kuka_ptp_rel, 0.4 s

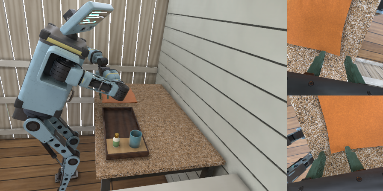R joints 89 0 -91 104 67 -96 17, 314 78 44, 0 -2 -100, 100 -6 0, 46. L joints 85 77 -84 133 70 -79 -35, 329 331 47, 0 0 -100, -100 6 0, 46. Torso joints 438. Base. Camera 117 -1199 699, 34 84 -43, 94 -32 13

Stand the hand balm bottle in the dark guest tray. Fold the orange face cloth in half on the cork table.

R: PTP_REL {A1 -2.39, A2 0.16, A3 -2.67, A4 -2.26, A5 -2.99, A6 2.82, A7 -1.66}
L: PTP_REL {A1 -3.50, A2 -1.93, A3 -1.85, A4 -2.14, A5 -4.49, A6 3.07, A7 1.02}
